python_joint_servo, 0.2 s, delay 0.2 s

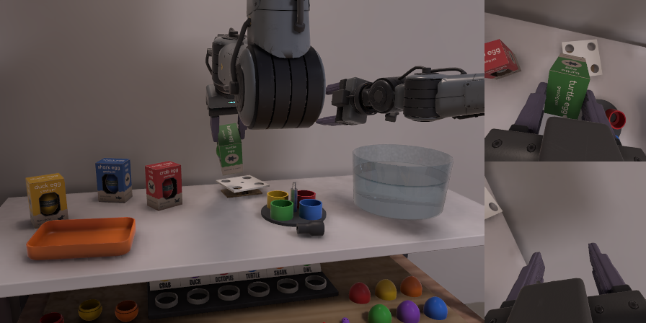R joints -12 10 -40 103 24 -10 -73, 474 -21 232, 93 28 -22, 28 -20 94, 64. L joints -15 0 0 115 -9 -69 10, 452 221 181, 52 -6 -86, -2 -100 6, 50. Torso joints 698. Base. Camera -522 402 371, 95 -21 -25, -21 -98 0
right.servo_j([-0.212, 0.177, -0.694, 1.800, 0.415, -0.181, -1.280])
right.gripper.move(0.064)
left.servo_j([-0.255, 0.002, -0.004, 2.008, -0.160, -1.206, 0.168])
left.gripper.move(0.050)
torso.move(0.698)
base.move(0.000, 0.000, 0.000)

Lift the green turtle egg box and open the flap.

left.servo_j([-0.298, 0.134, -0.076, 2.002, -0.329, -0.851, -0.028])
left.gripper.move(0.048)
